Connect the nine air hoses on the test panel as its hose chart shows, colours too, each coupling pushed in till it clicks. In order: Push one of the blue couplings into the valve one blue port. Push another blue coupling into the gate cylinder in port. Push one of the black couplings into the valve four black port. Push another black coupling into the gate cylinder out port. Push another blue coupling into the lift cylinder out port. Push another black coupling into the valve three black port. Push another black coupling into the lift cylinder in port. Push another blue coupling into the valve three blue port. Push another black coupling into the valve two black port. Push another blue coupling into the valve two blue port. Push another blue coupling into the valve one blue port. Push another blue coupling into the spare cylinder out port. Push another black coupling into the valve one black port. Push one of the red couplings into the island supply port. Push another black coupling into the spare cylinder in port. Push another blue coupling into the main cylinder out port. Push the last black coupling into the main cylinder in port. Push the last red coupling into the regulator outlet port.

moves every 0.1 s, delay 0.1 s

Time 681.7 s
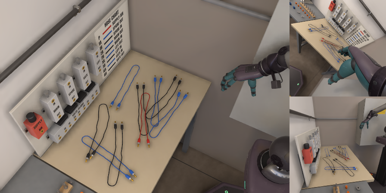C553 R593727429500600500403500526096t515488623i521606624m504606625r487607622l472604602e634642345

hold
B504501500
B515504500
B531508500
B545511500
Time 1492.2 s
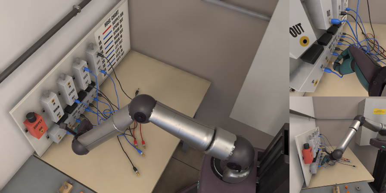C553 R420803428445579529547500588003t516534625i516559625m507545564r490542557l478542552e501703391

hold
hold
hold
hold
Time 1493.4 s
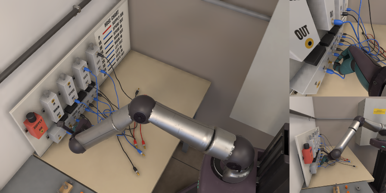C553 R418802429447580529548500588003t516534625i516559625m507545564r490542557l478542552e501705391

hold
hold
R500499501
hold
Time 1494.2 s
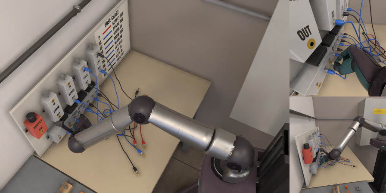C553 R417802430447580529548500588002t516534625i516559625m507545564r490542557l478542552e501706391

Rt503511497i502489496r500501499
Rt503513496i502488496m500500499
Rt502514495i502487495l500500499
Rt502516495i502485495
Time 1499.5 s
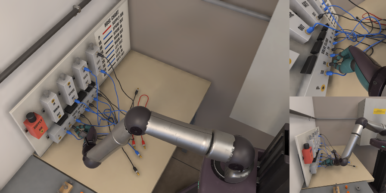C553 R421803428420539546556521580000t513541624i523552626m506544569r490540561l479540555e497709382

R492497504t506508498i501491497m500500497r500501498
R491497505t506506499i501493498m500501498l500501499
R489497505t507506499m500500501r499502500l500501501
R488497506
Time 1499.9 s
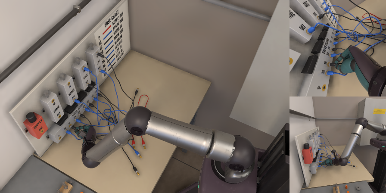C553 R420803428420539546557521580000t508540623i516553626m506544566r490540559l479540553e497709382

R487497507t508507499i502491497m500500502r500500502l500500502
hold
hold
hold
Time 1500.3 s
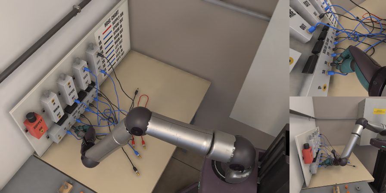C553 R419803428421539546557521580000t508541623i517555626m506544567r490541561l478540555e497710383

hold
Rt508508498i502488496m500500501
R491497504t508509497i502487495m500499500r500501499
Rt508510497i502485495m500500499l500500499
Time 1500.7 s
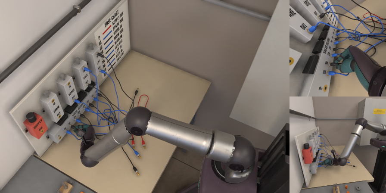C553 R419803429421539547557521580000t508542623i517555626m506544568r490541561l478540555e497710383

Rt508511497i502484494r500501498
hold
Rt508513496i502482493m500500498l500501498
Rt508514495i502481492r500500498
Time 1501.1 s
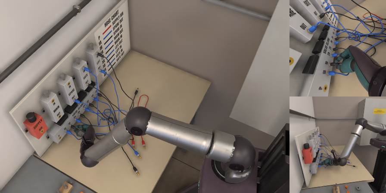C553 R419803429421539547557521579000t508542623i518555627m506544567r490542559l478540554e497710383

Rt508515495i502480492m500500498
R495497503t507511496i499483493m501500500r499500500l501500500
R500498501t506498500i498494497m500500504r499500503l500500502
R503500499t508487501i499508499m500500505r500499504l501498505
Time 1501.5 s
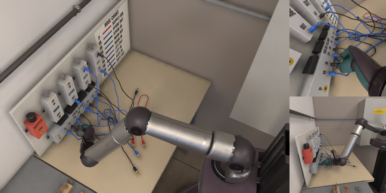C553 R419803429421539547557521579000t507543623i516555626m506544565r490542558l478541552e497710383

R503500498t508485501i499512499m499500506r501497505l500499503
R508493494507499496500t508486502i498513500m500500502r501498505l500500502
R516487488516499489500t503493501i499507500m500500502r500499504l500500502
R526476480517495486500t500498500i499502500m500500502
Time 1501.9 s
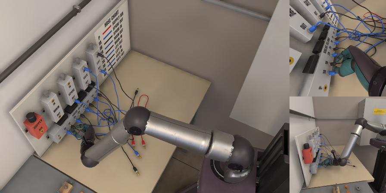C553 R419803429420539547556520580011t515529624i515565625m506544571r491539564l478540556e497709382

R536466474511490487500t499501500i500499500
R544461472504485489500m500500502l500500501
R548462472499481491500r500501500
R548469474497478492500
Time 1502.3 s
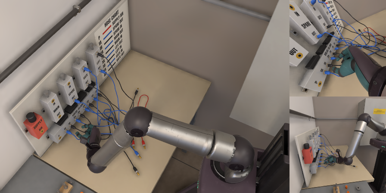C553 R428795422422543545551501586013t515527624i515566625m506544573r490540566l478540558e499699377

R547474477497476493500
R545480480497475493500l501499501
R543484483498474493500
R541487485498474494500
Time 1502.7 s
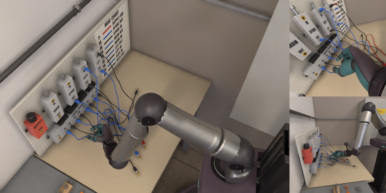C553 R442786413417550525528499596013t515528625i515566625m506544574r490540566l478539559e508681376

R539490487499474495500
R537492489499474495500
R535494491500474496500
R533496492500474496500
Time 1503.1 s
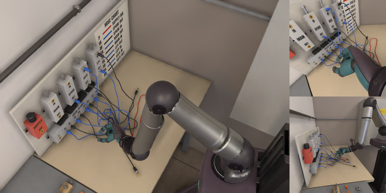C553 R454783408417556501501500600013t515528625i515566625m506544574r490540566l479539560e516671380

R531498494500473496500
R530500495500473496500
R529501497501473496500
R528503498501473497500
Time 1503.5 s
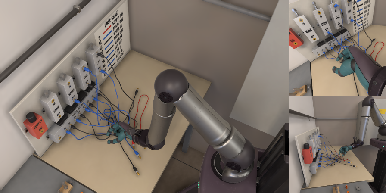C553 R464782406422559479474500596013t515528625i515566625m506544574r490540566l479539560e522667388

R526504500501473497500
R525505500501473497500
R524506502502473497500
R522507503502473497500
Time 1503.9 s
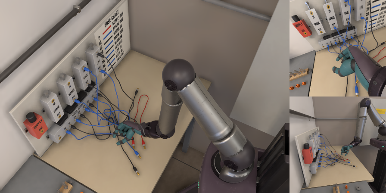C553 R472783405433562459448500585013t515528625i515566625m506544574r490540566l479539560e528667398

R521509505503474497500
R519510506503474497500
R518511507503474497500
R516512508504473497500
